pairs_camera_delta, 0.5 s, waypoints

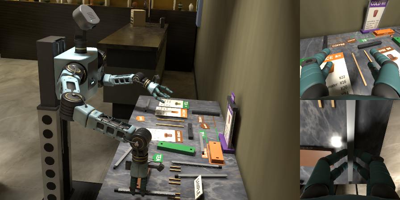R -43 349 1200, -5 94 34, -11 33 -94, 6, tips 19 -10 129, 19 12 130, -19 12 129, -19 -11 129. L 106 -20 1972, 82 54 -18, -38 29 -88, 92, tips 19 54 131, 19 -54 131, -19 -53 132, -19 54 131. Base. Camera 782, 5 -94 -34

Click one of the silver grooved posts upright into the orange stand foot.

R: position x=+63 y=-111 z=+15 rotation rx=+1.9 ry=-12.0 rz=-30.1 grip=-6 thumb thumb_x=+0 thumb_y=+31 thumb_z=-21 index index_x=+0 index_y=-45 index_z=-41 middle middle_x=+0 middle_y=-42 middle_z=-36 ring ring_x=+0 ring_y=+41 ring_z=-36 | L: position x=+0 y=+0 z=+0 rotation rx=-0.1 ry=+0.0 rz=+0.0 grip=-1 thumb thumb_x=+0 thumb_y=-1 thumb_z=+0 index index_x=+0 index_y=+0 index_z=+0 middle middle_x=+0 middle_y=+0 middle_z=+0 ring ring_x=+0 ring_y=+0 ring_z=+0 | base forward=+0 left=+0 turn_left=+0.0
